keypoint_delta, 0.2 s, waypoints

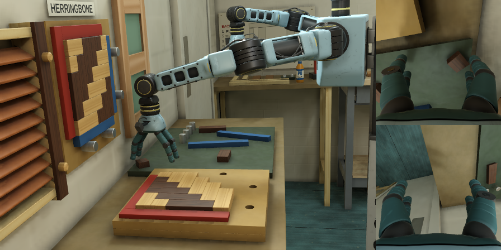R 209 214 1886, 0 100 0, -41 0 -91, 112, tips 19 -66 131, 19 66 131, -19 66 131, -19 -66 131. L -132 405 1262, 0 100 0, -93 0 37, 112, tips 18 66 131, 19 -67 131, -19 -66 131, -19 66 131. Base. Camera 462, -2 24 97, 100 7 0

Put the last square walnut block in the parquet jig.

R500500500 L498521501501501499501500499t500499500i500500499m500500500r500500500 B500500500
